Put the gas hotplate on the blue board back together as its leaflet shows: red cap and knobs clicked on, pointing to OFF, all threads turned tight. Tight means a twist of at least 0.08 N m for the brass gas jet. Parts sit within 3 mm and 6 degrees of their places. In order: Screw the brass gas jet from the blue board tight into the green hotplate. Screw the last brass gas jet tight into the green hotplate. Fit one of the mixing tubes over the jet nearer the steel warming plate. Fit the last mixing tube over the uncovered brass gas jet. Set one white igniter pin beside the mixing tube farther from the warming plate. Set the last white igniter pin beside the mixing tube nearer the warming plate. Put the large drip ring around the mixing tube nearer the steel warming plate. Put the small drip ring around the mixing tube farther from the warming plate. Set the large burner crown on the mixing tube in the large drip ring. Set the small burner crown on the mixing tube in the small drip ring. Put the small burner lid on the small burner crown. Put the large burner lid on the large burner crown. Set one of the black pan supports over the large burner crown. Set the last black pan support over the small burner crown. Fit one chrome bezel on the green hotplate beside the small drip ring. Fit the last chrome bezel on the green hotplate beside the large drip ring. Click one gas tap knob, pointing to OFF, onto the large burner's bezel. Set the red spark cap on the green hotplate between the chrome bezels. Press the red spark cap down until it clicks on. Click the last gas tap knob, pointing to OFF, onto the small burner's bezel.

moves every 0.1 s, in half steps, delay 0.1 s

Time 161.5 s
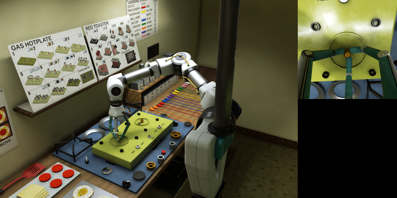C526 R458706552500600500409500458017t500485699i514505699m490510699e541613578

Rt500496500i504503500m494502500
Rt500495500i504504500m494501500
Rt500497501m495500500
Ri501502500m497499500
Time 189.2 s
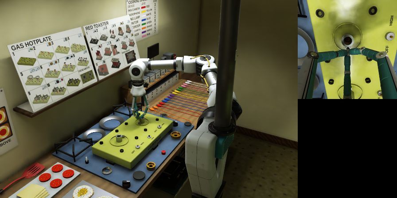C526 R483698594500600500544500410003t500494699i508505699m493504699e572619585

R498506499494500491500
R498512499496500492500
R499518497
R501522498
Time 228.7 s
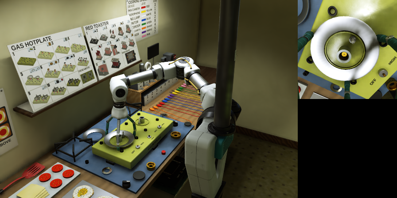C526 R460707551496600503585505448155t500407700i568540699m431540699e545620581

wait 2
Rt500502501i497499501m504498501
Rt500499500i499500500m499500500
Ri501500500
Rt500498500i501501500m498501500
Ri502501500m498501500
Ri502502500m497501500
Rm498501500
Rt500501500m498501500
Rt500502500
Rt500503500
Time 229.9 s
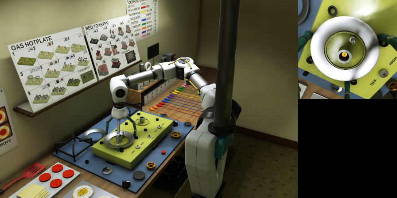C526 R460708551496600503585505448162t500406700i572542699m426542699e544620580

Rt500503500
Rt500503500
Rm500501501
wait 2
R502500497
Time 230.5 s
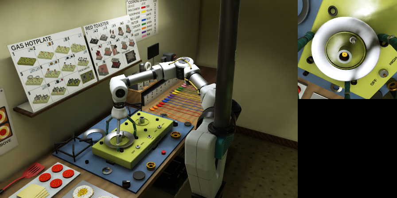C526 R460708551496600502585505448160t500409700i572542699m426543700e544620581

Rm501500500
R502484497500500500500
R501460498
R499442497498500496500m500499499
R499436497497500493500i501500500
R498452496496500492500i506503500m495503500
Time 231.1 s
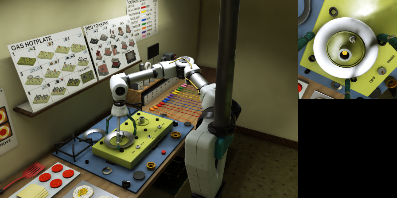C526 R460702551497600502585504448159t500409700i572542699m427542699e545617580

R498472499i507503500m494504500
R499486497
hold
hold
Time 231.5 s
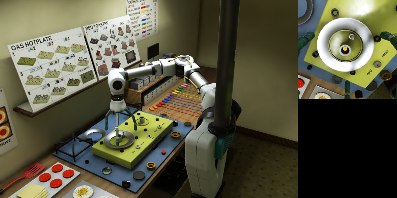C526 R460698551500600500585500448169t500409700i579545699m421546699e544616580

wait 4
R501498498
hold
hold
hold
R499498497
B500504500
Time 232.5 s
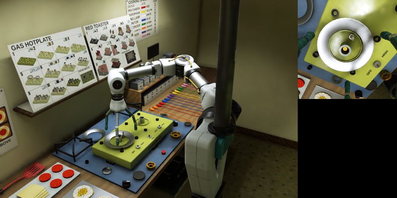C526 R460698551500600500585500448169t500409700i579545699m421546699e544617580

B500514500
B500527500
B500541500
B500553500
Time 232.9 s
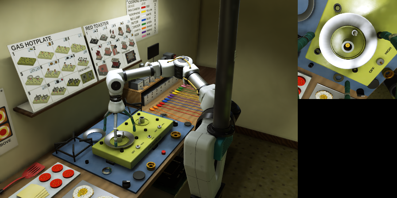C526 R457698547499600499585500448169t500409700i579545699m421546699e541616575

B500562500
B500566501
B500566501
B500563501
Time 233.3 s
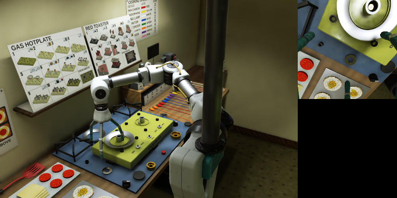C526 R440698520500600500585500448169t500409700i579545699m421546699e523616549

B501558500
B501550500
B500540500
B500527501
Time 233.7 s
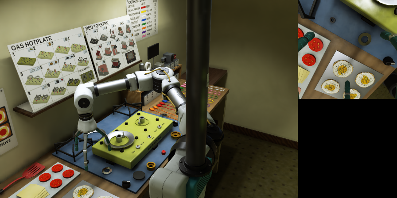C526 R429698502500600500585500448169t500409700i579545699m421546699e514617531

B500513500
hold
hold
hold
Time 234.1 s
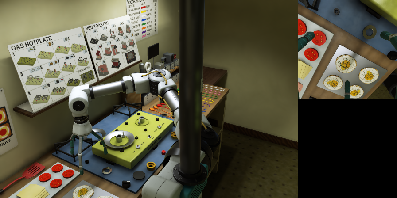C526 R428698500500600500585500448169t500409700i579545699m421546699e513617529

hold
hold
hold
hold
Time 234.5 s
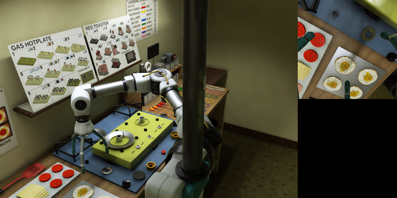C526 R428698500500600500585500448169t500409700i579545699m421546699e512617529

hold
hold
hold
R499498526502500501500t500504500i495498500m505497500
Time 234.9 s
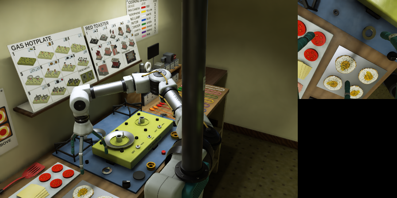C526 R428698500500600500585500448169t500409700i579545699m421546699e512617528

R496500555502500504500t500510500i490495500m510494500
R493502595504500505500t500511500i489494500m511494500
R492504621503500507500t500511500i490494500m511494500
R490504637504500508500t500511500i489494500m511494500
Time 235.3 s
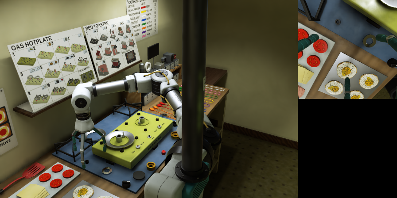C526 R427698509498600501585502448145t500421700i568540699m432539699e514617529

R490504644504500508500t500511499i489493500m511493500
R491502647507500507500t500511499i489494500m511493500
R490502649507500507500t500512500i489494500m511494500
R491502647507500507500t500513500i489494500m511494500e502514501
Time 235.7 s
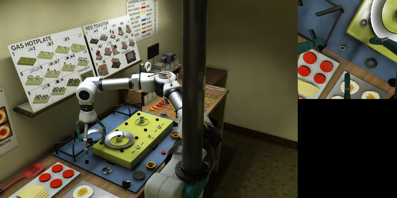C526 R424699535494600503585507448109t500438699i552531699m448530699e518621531

R491504647506500509500t500513500i489493500m511494500e494512501
R491504647506500509500t500512500i490493500m511494500e484518499
R488502647508500510500t500512500i490494500m510494500e473522496
R489506646509500508500t500512500i490494500m510494500
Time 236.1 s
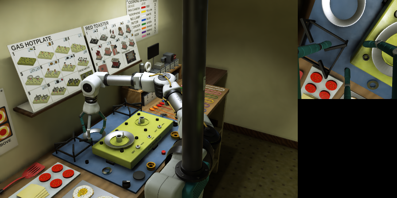C526 R422700558490599505585511449076t500455699i539522699m462522699e516623531

R490514641507500507500t500512500i490494500m510494500
R493542622507500507500t500502500i497499500m503498500
R493568598t500505499i493496499m506496499
R497576561t500504500i497498500m503498500
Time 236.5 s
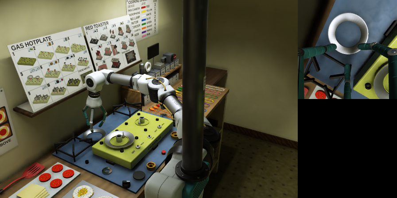C526 R420706579486599508585516449057t500464699i530517699m470517699e509629529

R499564533t500504500i496498500m504498500
R500540510503500502500t500500501i500500501m500500501
Rt500502500i497499500m503499500
Rt500501500i501500500m499501500
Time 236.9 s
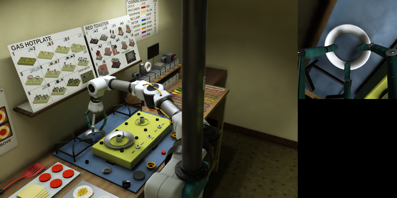C526 R420714584485599509584517449049t500468699i527515700m474515699e506634528

Ri501500500
Rm498501500
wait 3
R502496494
R502494494
hold
hold
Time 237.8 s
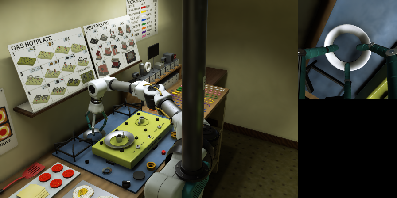C526 R420714584485598509584517449050t500469699i527515699m473516699e507634529

R502496494
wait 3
R502514497
R504532498
R504544498
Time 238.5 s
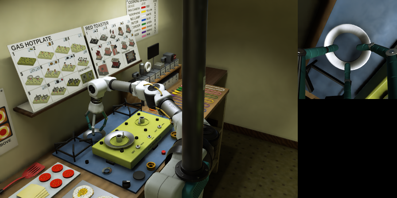C526 R420715583485598509584517449050t500469699i527515699m473516699e507635529

R506540495500502500500
R515526489498502499500
R528514481496500495500
R536504476496500492500
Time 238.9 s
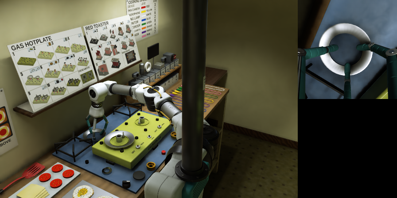C526 R421722583486599509584517448049t500469699i527515699m473515699e508637529

R541502472496500492500
R538502473496500492500i501503501m499502501
R536502476496500492500i501504501m499503501
R527502482
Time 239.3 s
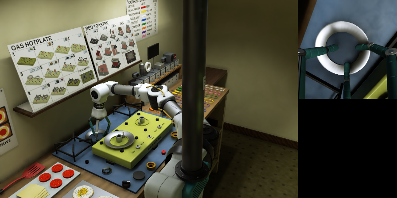C526 R427722579489599507585513448047t500469699i526513699m474513699e513636531

R517498490i502505501m498504501
R505486496
R498472499m498504501
R494462501m498503501
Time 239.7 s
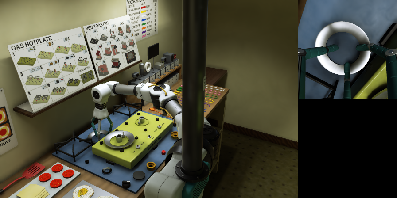C526 R429721578491599505585510448050t500469699i527517700m473516700e513635531

R494458498t500497500i503501500m497501500
R493468500498500496500t500491500i507502499m493503499
R491480503496500495500t500487500i511505499m489505499
R488490504496500492500t500484501i514507500m486507500
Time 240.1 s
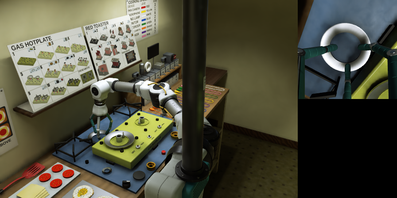C526 R428716579492600505585509448063t500462699i533519700m468519699e510634530

R488494504496500492500t500484500i514508500m485508500
Rt500483500i515508500m485508500
Rt500483500i515508500m485508500
Rt500483500i515509500m485509500
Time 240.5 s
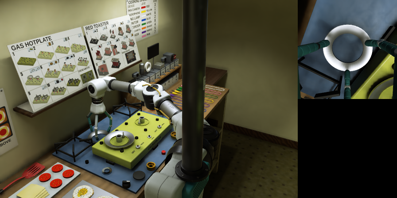C526 R426716580496600502585505448106t500440700i551529700m449529700e504635527

Rt500484500i515509500m485509500
hold
hold
hold
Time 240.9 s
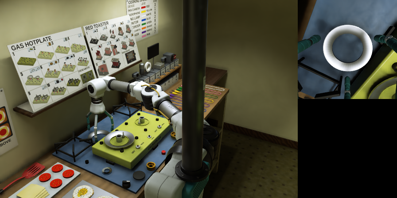C526 R426716580496600502585505448143t500422700i567539700m432539700e504635527

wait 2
R501500496
R503512495
R505524496
R505534496
R505534496
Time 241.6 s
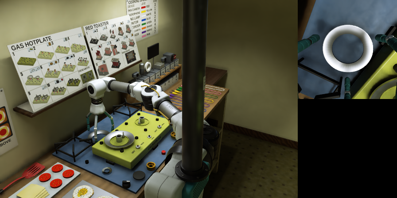C526 R426717580496600502585505448145t500421700i568540700m431540700e504635527

R503524495
hold
hold
Rt500502500i498499500m502499500
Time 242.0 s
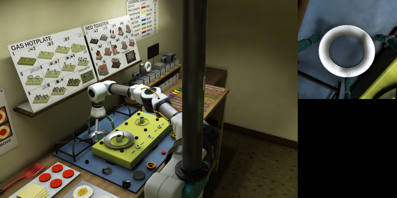C526 R427722580496600502585505448145t500421700i569540700m431540700e504638527

R502498497t500504500i496498500m504498500
Rt500504500
Rt500504500i496498500m504498500
Rt500504500i496497500m504498500
Rt500504500i496497500m504497500
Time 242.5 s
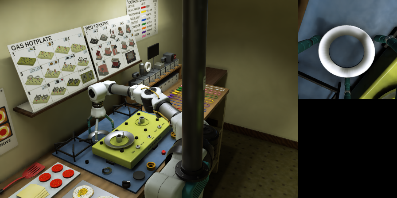C526 R427722580496600502585504448137t500426700i565538699m435538699e503638527

Rt500499500i495497500m504497500
Ri495497500m505497500
Ri495497500m505497500
Ri495497500m505497500
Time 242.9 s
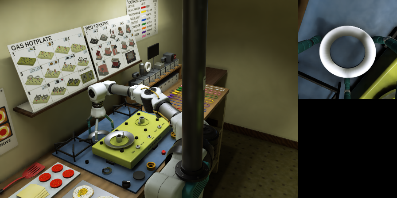C526 R427722580496600502585504448130t500426700i561535699m439535699e503638527

Rt500499500i498499501m500500501
Rt500504500i493497501m507497501
Rt500506500i492496501m508496501
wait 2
Rt500503501
hold
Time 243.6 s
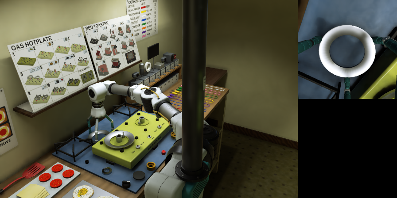C526 R427722580496600502585504448126t500428700i559534699m441534699e503638527

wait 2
R498478499502500501500
R496456499502500504500
R496418499
R499388497
R511368498
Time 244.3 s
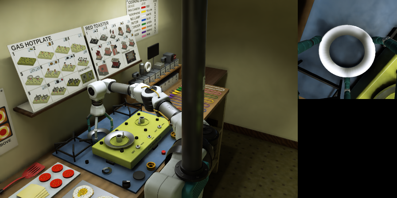C526 R426716581495600503585506448126t500427700i559534699m441533700e505633528

R528364502
R560384512
R593414523
R621448533
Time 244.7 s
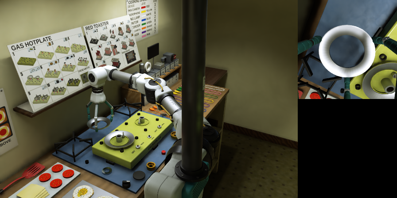C526 R431696582494600503585507448126t500427700i559534699m441533700e512624530

R635474537498500499500
R639488538
R641494539e603498516
R641496539499500497500
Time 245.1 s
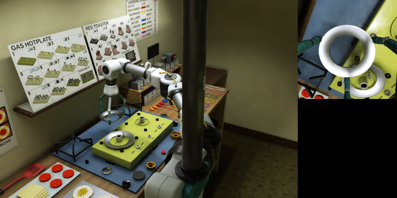C526 R451692588495600503585506448126t500427700i559534699m441533700e531623534

R641496539
R639500538499500497500
R636508538
R619534531
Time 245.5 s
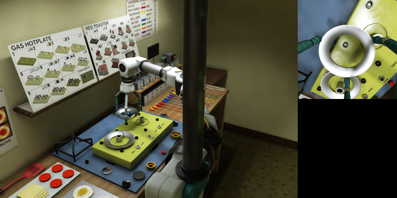C526 R472692595496600503585505448126t500427700i559534699m441533700e547624535

R597558525
R563568514
R533560506
R513536499
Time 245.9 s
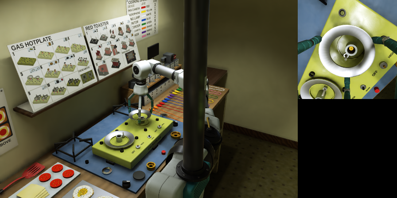C526 R486699599496600502585505448126t500427700i559534699m441533700e554627535

hold
hold
hold
R501498496
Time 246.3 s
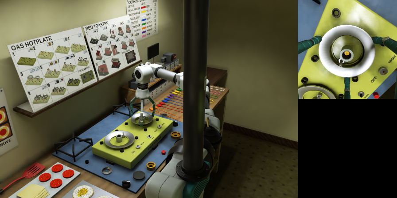C526 R488704600496600502585505448126t500427700i559534699m441533700e556629535

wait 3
R501502496
R501510496502500501500
R503514495
R502516497
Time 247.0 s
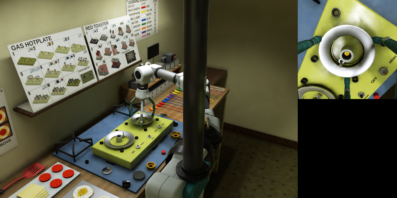C526 R488706600496600503585505448126t500427700i559534699m441533700e556629535

hold
R501504496
hold
hold
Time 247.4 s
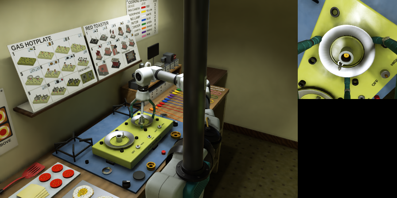C526 R488708600496600503585505448126t500427700i559533699m441534699e556630535

Rt500503500i494498500m505498500
Rt500501500i498499500m502499500
Rt500499500i501500500m499500500
Rt500499500i501501500m499501500
Rt500498500i502501500m498501500
Rt500497500i502502500m497502500
Rt500495500i506504500m494504500
Rt500497500i507505500m492505500
Rt500501500i507504500m492505500
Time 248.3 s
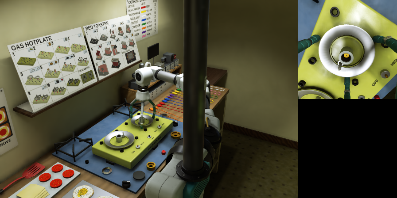C526 R488708600496600503585505448140t500422700i566538699m435537699e556630535

Rt500502500i504503500
Rm497502500
hold
Ri500500501
Ri499500501m500501501
Ri498499500m501500501
Rm502499501
Ri498499500m503499500
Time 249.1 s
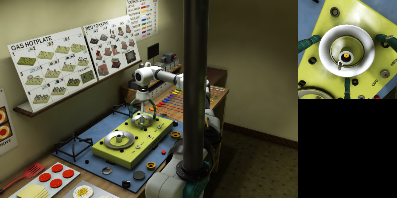C526 R488707600496600503585505448144t500423700i568540700m430540700e556630535

R501496496i499499500m504499500
R503476495502502501500m504498500
R510452492500506500500
R533428484499518502500
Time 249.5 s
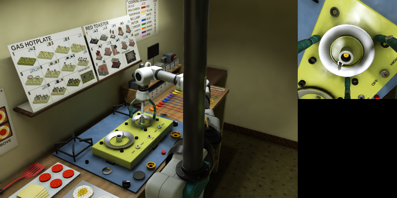C526 R488706600496600503585505447141t500423700i567539700m434539700e557629535

R561422472497534501500t500502500i498499500m502498500
R592440462496552499500t500508500i493496500m507496500
R612462454496564499500t500511500i490494500m510494500
R622482450495570497500t500511500i490494500m510494500
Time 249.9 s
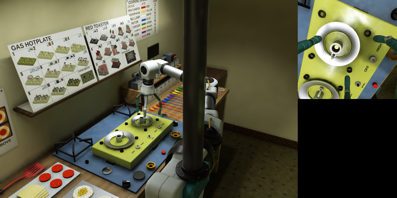C526 R500696595496600502571505430125t500431700i560535699m441534700e569629532

R626494448495572497500t500511500i490494500m510494500
R627496447495572497500t500511500i489494500m510494500
R627504447495572497500t500511500i489494500m510494500
R623520449495570497500t500512500i489494500m510494500
